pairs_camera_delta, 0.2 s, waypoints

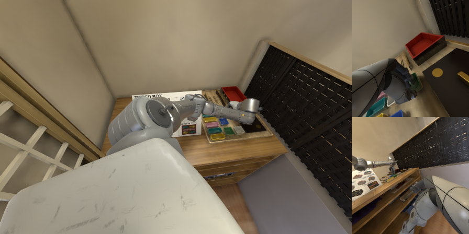R 151 567 352, -37 -23 90, 85 -47 23, 104, tips 9 -10 133, 25 112 135, 6 113 135, -11 113 131. L 419 -29 888, -1 59 80, 14 80 -59, 14, tips 16 -36 134, 25 -66 136, 7 -66 135, -11 -43 71. Base. Head 64 48. Camera 695, 0 -66 -75

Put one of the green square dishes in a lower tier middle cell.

R: position x=+0 y=+0 z=+0 thumb thumb_x=+0 thumb_y=+0 thumb_z=+0 index index_x=+0 index_y=+0 index_z=+0 middle middle_x=+0 middle_y=+0 middle_z=+0 ring ring_x=+0 ring_y=+0 ring_z=+0 | L: position x=-1 y=+9 z=+11 rotation rx=+0.1 ry=+0.0 rz=-0.1 grip=+1 thumb thumb_x=+0 thumb_y=+0 thumb_z=+0 index index_x=+0 index_y=+0 index_z=+0 middle middle_x=+0 middle_y=+0 middle_z=+0 ring ring_x=+0 ring_y=+0 ring_z=-1 | base forward=+0 left=+0 turn_left=+0.0
